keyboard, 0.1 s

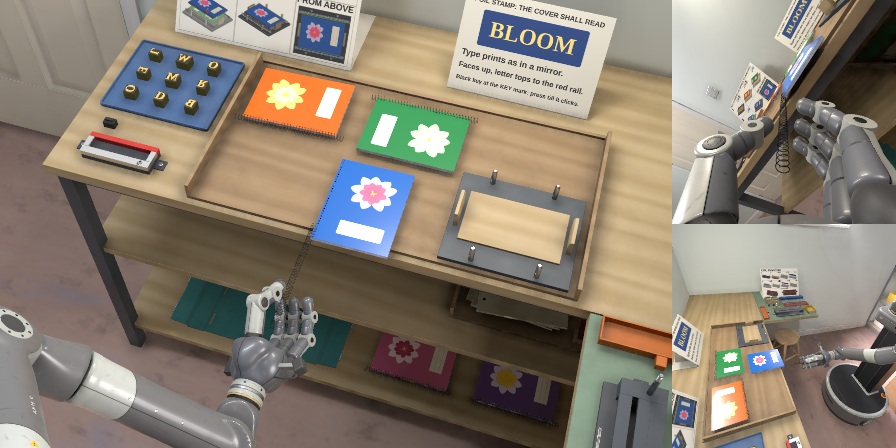R -102 1283 772, 30 0 95, 46 87 -15, 27, tips 0 -26 176, 30 25 178, 0 24 179, -30 24 178. Base. Camera 1303, -1 81 59, 100 1 0

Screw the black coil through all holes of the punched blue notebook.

> x8 thumb 0 2 0 index 0 -2 0 middle 0 -3 0 ring 0 -3 0
